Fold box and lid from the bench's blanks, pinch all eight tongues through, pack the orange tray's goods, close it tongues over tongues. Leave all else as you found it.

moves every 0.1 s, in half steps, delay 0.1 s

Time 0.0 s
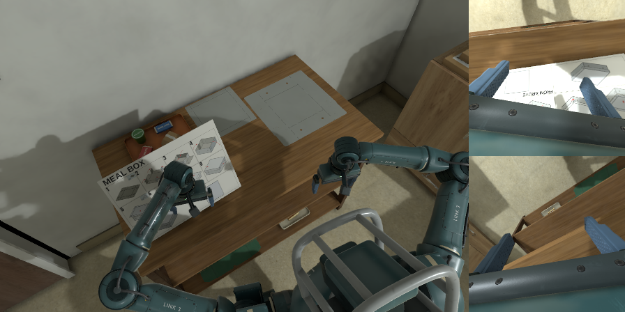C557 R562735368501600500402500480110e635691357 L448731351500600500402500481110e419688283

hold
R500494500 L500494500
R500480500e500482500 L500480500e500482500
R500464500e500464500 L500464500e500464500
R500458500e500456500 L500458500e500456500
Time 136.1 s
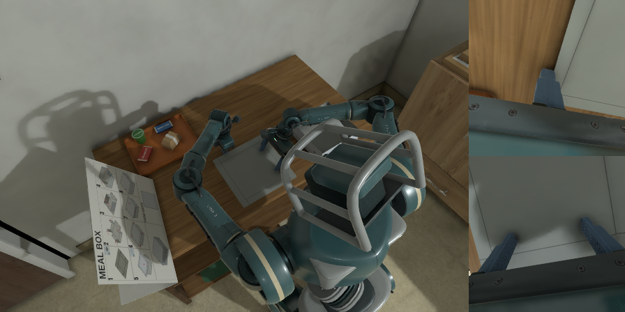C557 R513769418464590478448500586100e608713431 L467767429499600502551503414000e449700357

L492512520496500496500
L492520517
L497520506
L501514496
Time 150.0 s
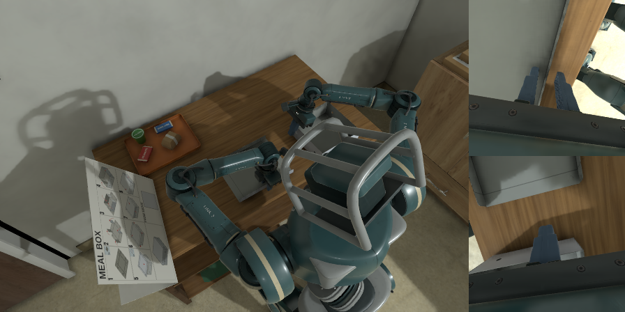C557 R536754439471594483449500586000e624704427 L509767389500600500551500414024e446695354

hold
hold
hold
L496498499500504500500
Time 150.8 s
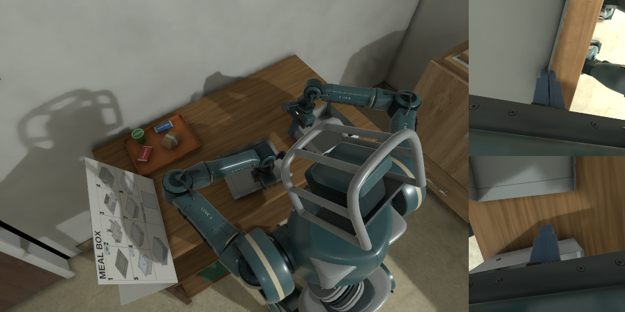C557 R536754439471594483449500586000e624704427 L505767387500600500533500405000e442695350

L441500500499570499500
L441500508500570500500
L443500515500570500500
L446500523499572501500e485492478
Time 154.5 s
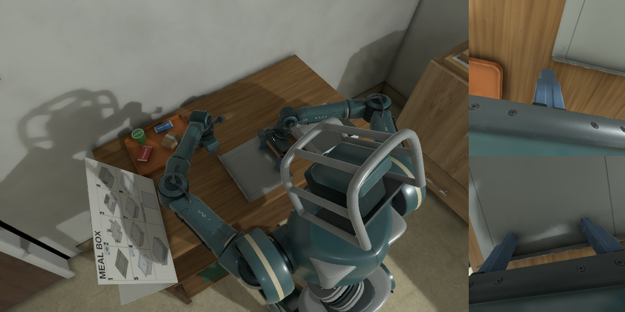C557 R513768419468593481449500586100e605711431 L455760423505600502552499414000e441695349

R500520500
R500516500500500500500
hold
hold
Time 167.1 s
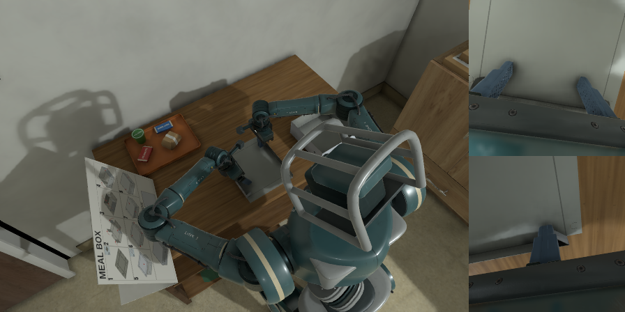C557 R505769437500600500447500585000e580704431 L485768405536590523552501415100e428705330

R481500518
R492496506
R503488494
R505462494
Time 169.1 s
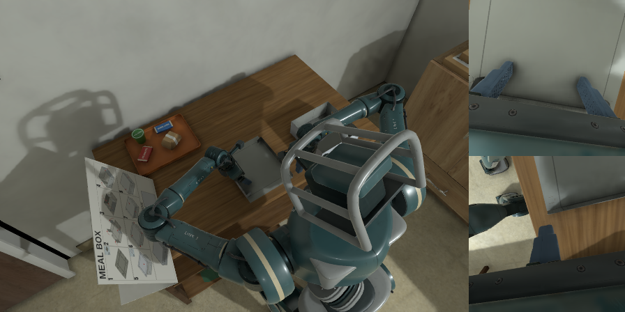C557 R540760399495600498448500585000e612700431 L485768405536590523552501415100e428705330

R497536500
R493562499
R484546494500500508500
R473516488504500520500
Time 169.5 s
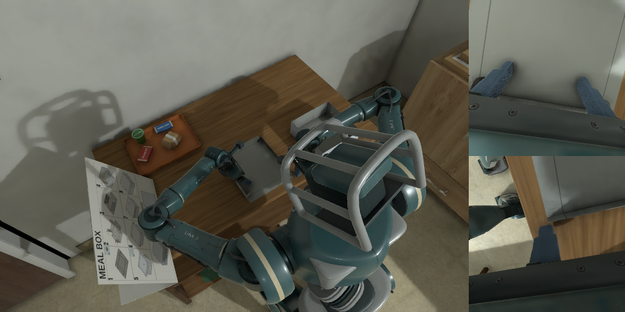C557 R539769399495600497447500585000e611703431 L485768405536590523552501415100e428705330

R467500489514500521500
R466498493522502518500
R463500501527502506500
R463500507528502493500
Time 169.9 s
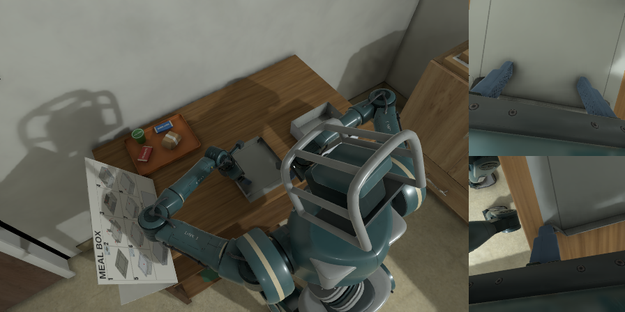C557 R533769397482598509449483584000e608706431 L485768405536590523552501415100e428705330

R469500513522502479500
R479500516510504471500
R489500520497504470500
R495500520486502476500e482486499
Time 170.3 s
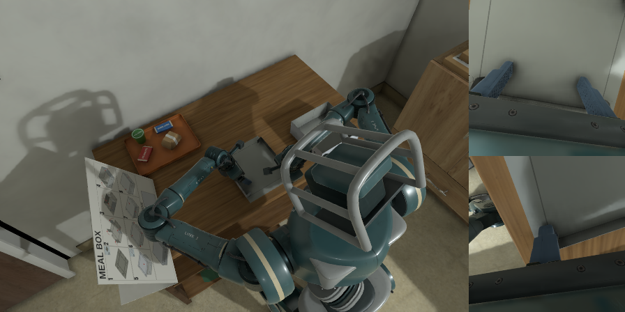C557 R527769400498598521448481583000e590704432 L485768405536590523552501415100e428705330

R501500520480502487500e506492500
R499502521479500497500e526504502
R484500529478500507500
R470496535481500512500
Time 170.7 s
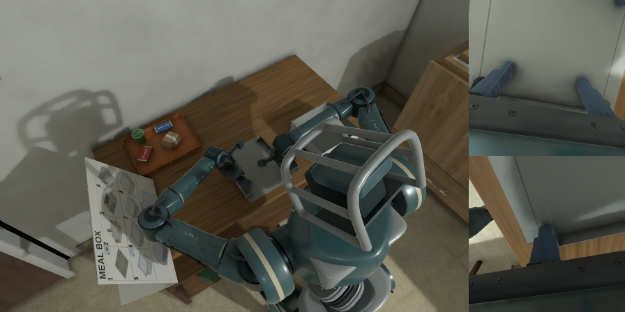C557 R527769404506600507447497585000e590703432 L485768405536590523552501415100e428705330

R483496530488500510500
R505500521
R513502507
R508502494
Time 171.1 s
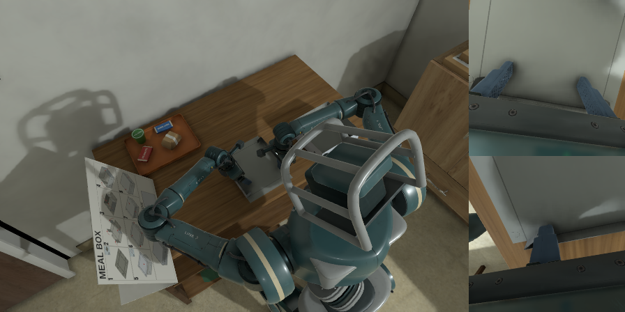C557 R525768410500600499447501585000e596704432 L485768405536590523552501415100e428705330

R499502486
R495502485
R495500482
R498500479
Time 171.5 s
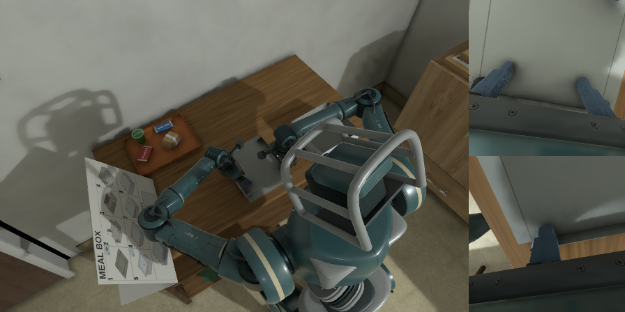C557 R525769407500600500447500585000e595705432 L485768405536590523552501415100e428705330

R502500474
R505500477
R500496492
R493488507
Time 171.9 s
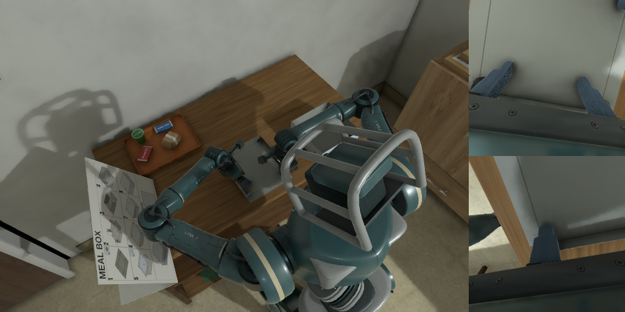C557 R525768402500600500447500585000e594705432 L485768405536590523552501415100e428705330

R493464510
R500444500
R512454473
R520482445
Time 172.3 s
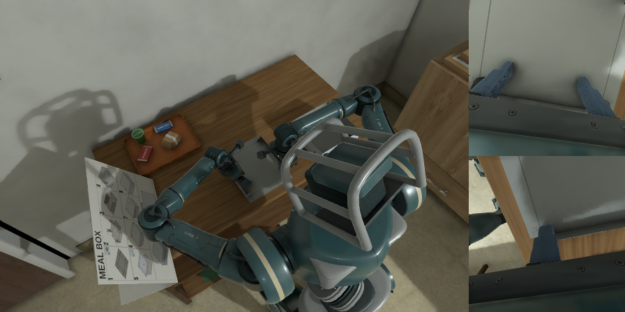C557 R525760402500600500447500585000e594702432 L485768405536590523552501415100e428705330

R524504433
R524516435
R515542460e486518498
R505562486500500500500e493526499
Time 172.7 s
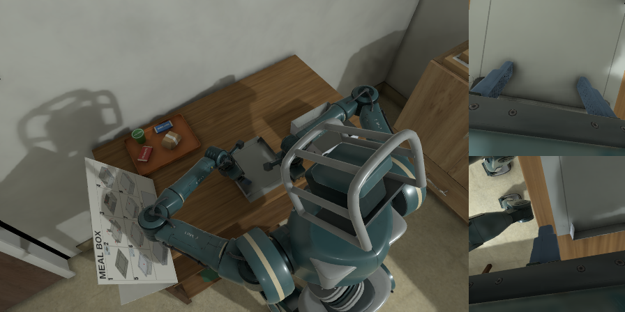C557 R530761389500600500447500585000e592701432 L485768405536590523552501415100e428705330

R500554500
R499534504
R499516504
hold
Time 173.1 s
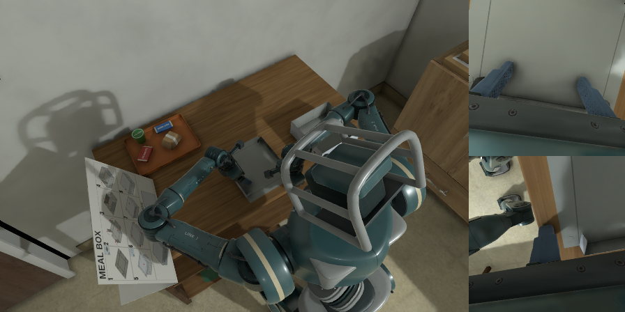C557 R530770388500600500447500585000e591706432 L485768405536590523552501415100e428705330

hold
R493506510499500499500
R489502517496500499500
R487502523
R491502516500500500500
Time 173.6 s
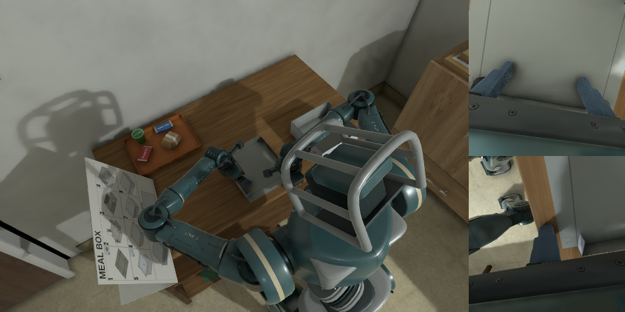C557 R529770390501600499447502585000e591706432 L485768405536590523552501415100e428705330

hold
R496500507
R495490509
R493478510
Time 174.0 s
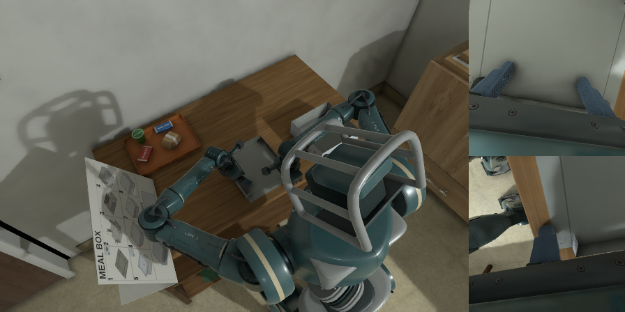C557 R528770391501600498447502585000e591706432 L485768405536590523552501415100e428705330

R493476510
R495484506
R504500493501500501500
R511512483503500503500
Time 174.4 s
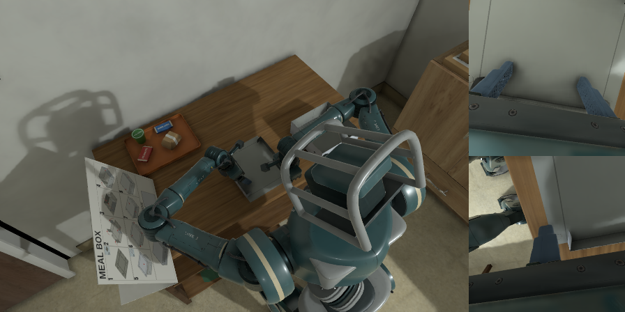C557 R527766393501600499447502585000e591704432 L485768405536590523552501415100e428705330

R511520485
R501522496
R496514507
R492504512
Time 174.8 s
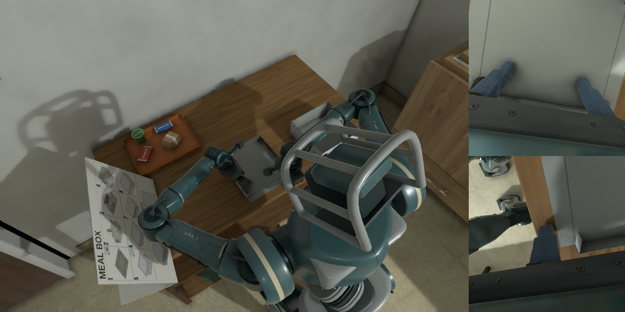C557 R529769390500600500447500585000e591706432 L485768405536590523552501415100e428705330

R493496510
R496490507
R493484510
R491482513
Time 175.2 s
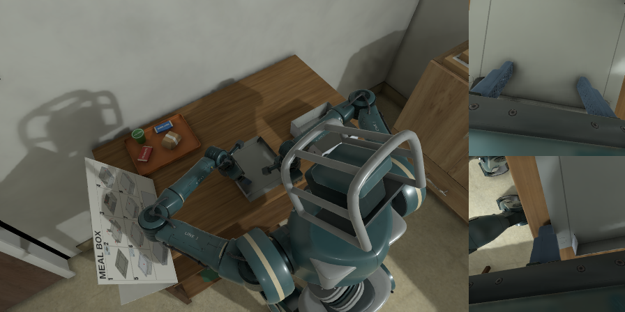C557 R528769391500600500447500585000e591706432 L485768405536590523552501415100e428705330

R487484520
R483488528
R485496522
R495498509
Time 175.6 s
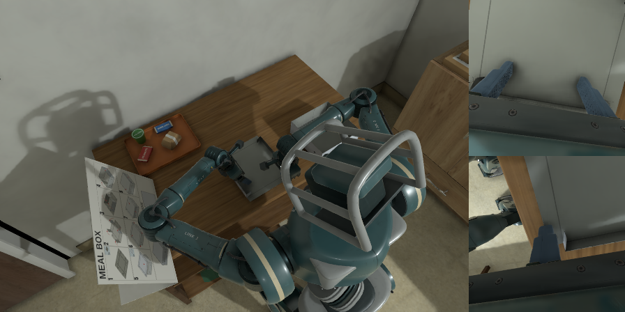C557 R526766395500600500447500585000e591704432 L485768405536590523553501415100e428705330

R508490486
R520480469
R516472474
R506470497
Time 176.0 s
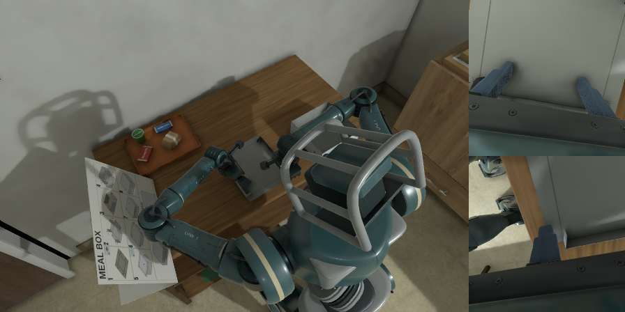C557 R527764393500600500447500585000e591703432 L485768405536590523553501415100e428705329

R495476544
R488486590e533484500
R483490612 Le502496504
R479492614
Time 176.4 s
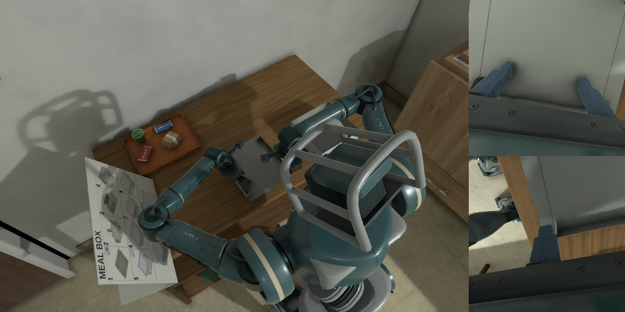C557 R527759401500600500447500585000e595700432 L485768405536590523553501415100e428705329

R471494612
R459498606
R443502597
R429506589
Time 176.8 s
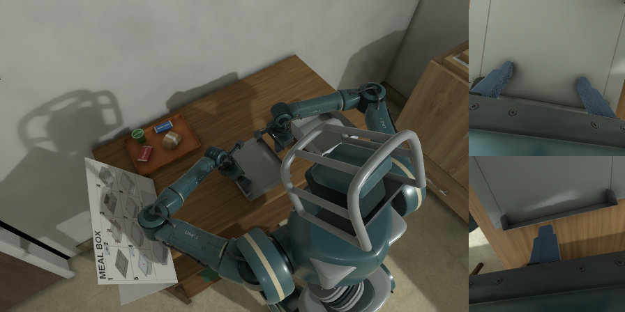C557 R521757424500600499448501585000e596699432 L485768405536590523552501415100e428704330

R417510578
R409512569
R408512562
R412514560
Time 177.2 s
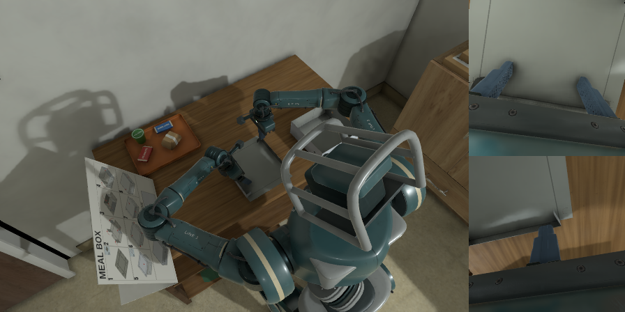C557 R505759441500600499448501585000e579700430 L485768405536590523552501415100e428704330

R439534539
R474558514
R494560503
R499542499
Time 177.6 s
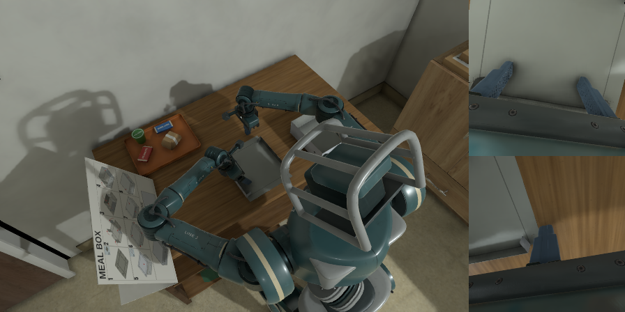C557 R492765450500600499447501585000e563704425 L485768405536590523552501415100e428704330

R499520499
hold
hold
R500462500
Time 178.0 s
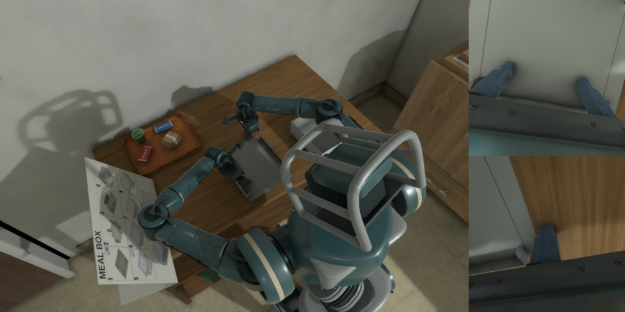C557 R492770450500600500447500585000e563707424 L485768405536590523552501415100e428704330

R505424494
R533430476
R566470452
R587492441
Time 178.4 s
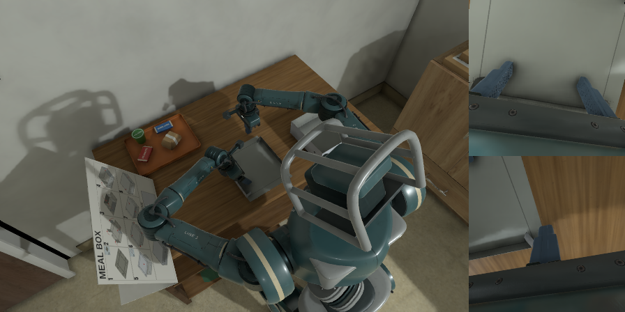C557 R495759447500600500447500585000e567701427 L485768405536590523552501415100e428704330

R594494434
R592494424
R584498415
R571502405e561490502
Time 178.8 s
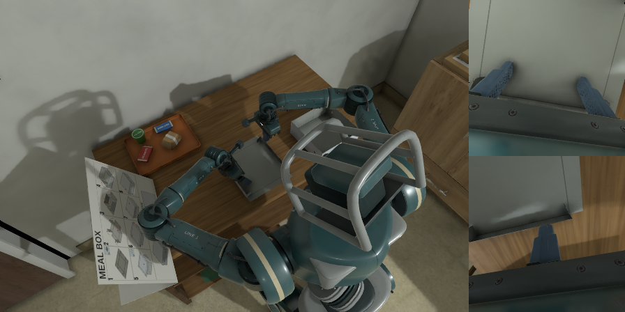C557 R514757434499600501447499585000e589700432 L485768405536590523552501415100e428704330

R557506397e538494500
R542510389499498499500
R528512384
R522516382
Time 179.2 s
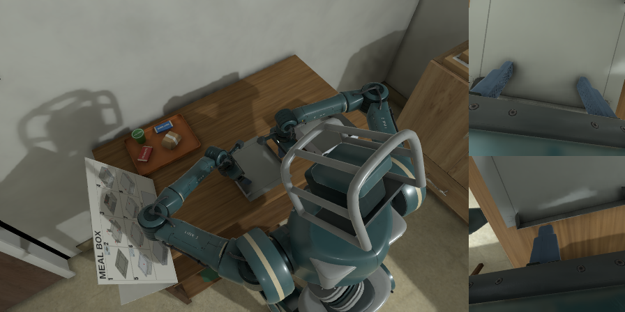C557 R526758413499600501447499585000e599699432 L485768405536590523552501415100e428704330

R518514383
R514518417
R506522464
R500518494
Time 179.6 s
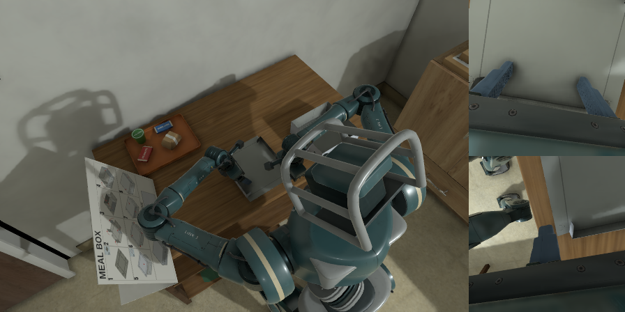C557 R530761390499600501447499585000e592701432 L485768405536590523552501415100e428704330

R499508501499500499500
hold
hold
R496528504
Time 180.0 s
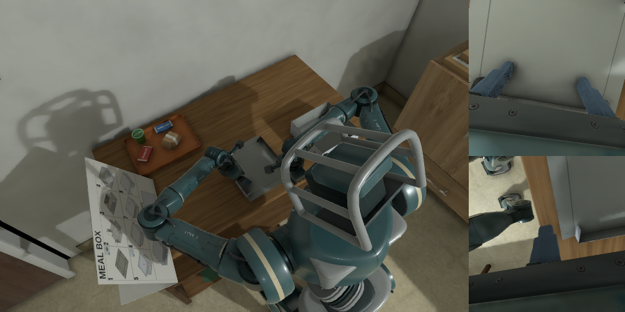C557 R530763389500600500447500585000e592703432 L485768405536590523552501415100e428704330

R493552510
R492542514e499518499
R489516517
R489500515
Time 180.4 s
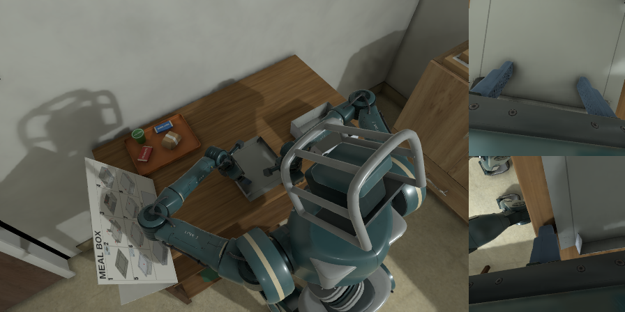C557 R529770391500600500447501585000e592706432 L485768405536590523552501415100e428704330

R493494510
R492486512
R489482515
R485484522
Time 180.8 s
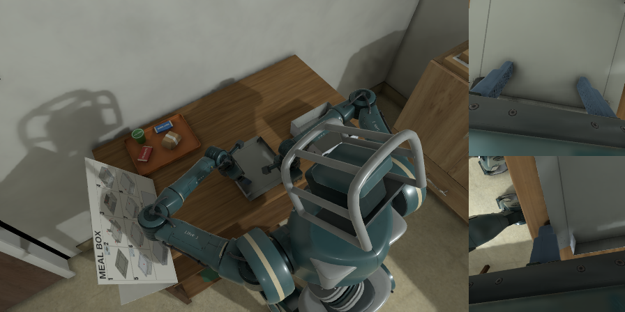C557 R528769392501600499446501584000e592705432 L485768405536590523552501415100e428704330

R481488526
R484494523
R492500512
R508492488
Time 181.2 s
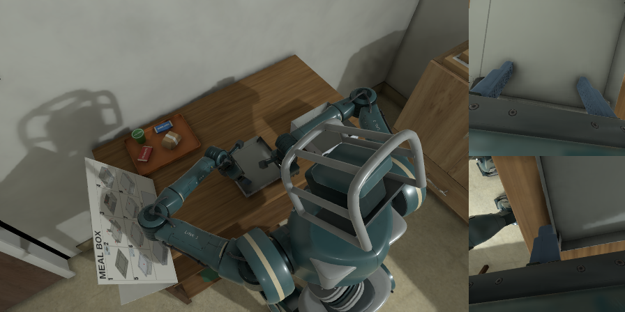C557 R525766396500600500447500585000e591704432 L485768405536590523552501415100e428704330

R520480469
R517470472
R506466497
R493474546
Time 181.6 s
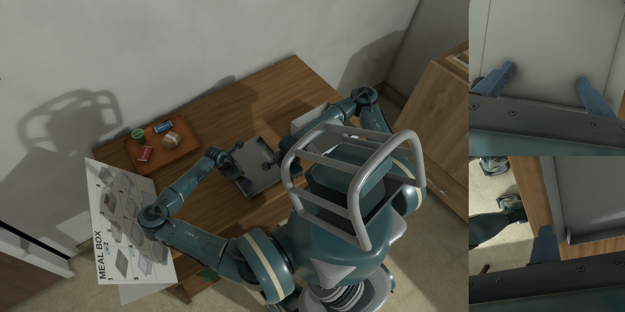C557 R528762392500600500447500585000e592702432 L485768405536590523552501415100e428704330

R485484590
R483490612e530492500
R481492615e517490499
R472496610e500494500
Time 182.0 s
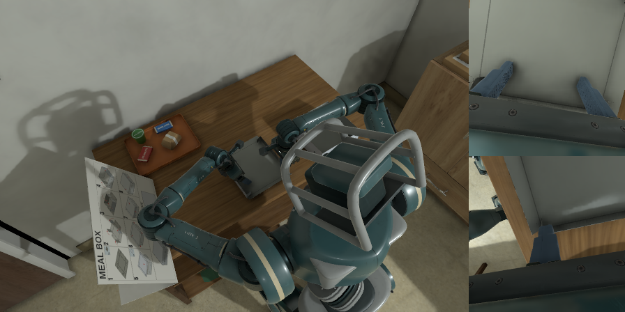C557 R526758408500600500447500585000e597700432 L485768405536590523552501415100e428704330

R457498605e476496500
R440500597e455500499
R427504588
R415510577
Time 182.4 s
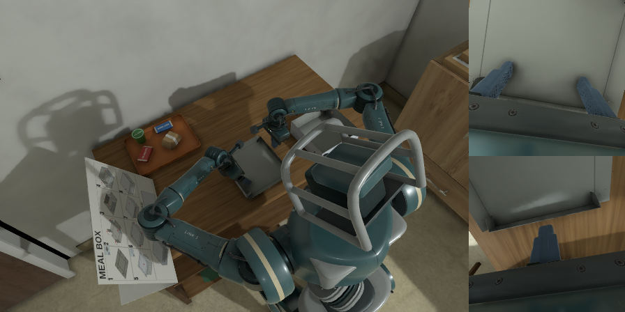C557 R517757430500600499447501585000e592699432 L485768405536590523552501415100e428704330

R409514569
R409514563
R413514559
R439530539
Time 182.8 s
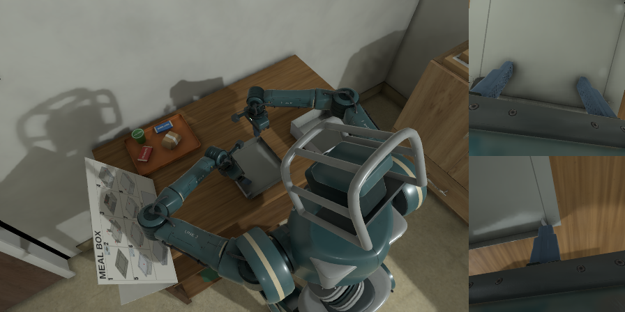C557 R500759445501600499447501585000e573701429 L485768405536590523552501415100e428703330

R472556515
R493560502
R499542499
R499522499
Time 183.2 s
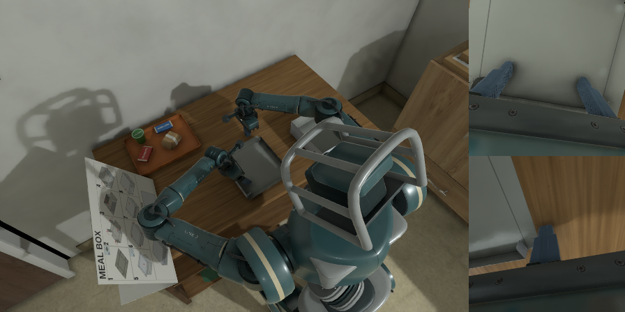C557 R492768450501600500447501585000e562706424 L485768405536590523552501415100e428703330

hold
hold
R504504493501500501500
R509502484503500503500
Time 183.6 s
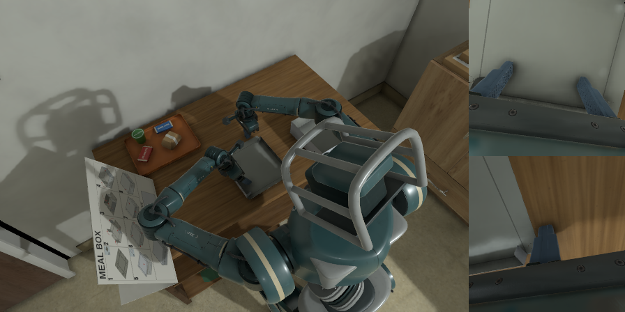C557 R492770450500600500447500585000e562706424 L485768405536590523552501415100e428703330

R511502483
R508502486
hold
R501500493
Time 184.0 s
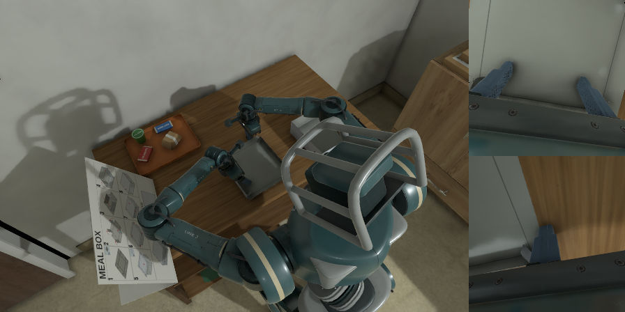C557 R494770448499600502447497585000e566706426 L485768405536590523552501415100e428703330

R501490493
R502478491
R502478489
R500486492
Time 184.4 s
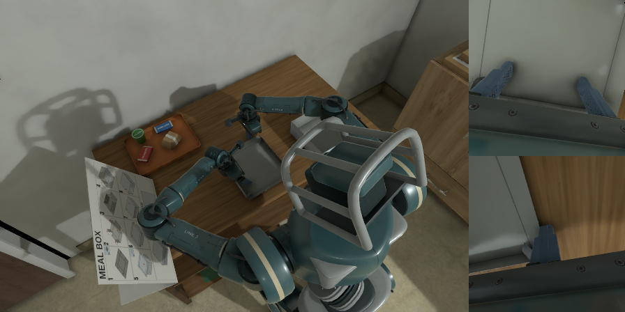C557 R494768447499600502447497585000e567705426 L485768405536590523551501414100e428703330

R493500505496500499500
R486512515494500497500
R489520515
R496522504
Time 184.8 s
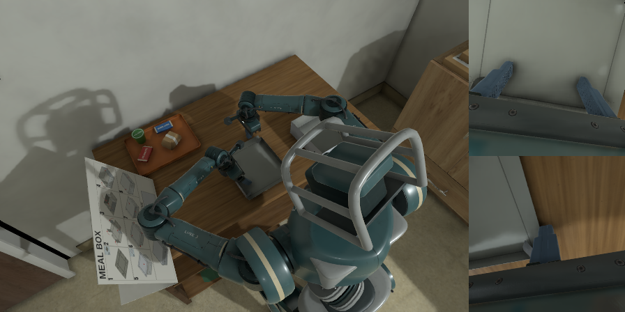C557 R493767448500600500447500585000e565705425 L485768405536590523551501414100e428703330

R504514496
R507504490
R505496491
R504490496
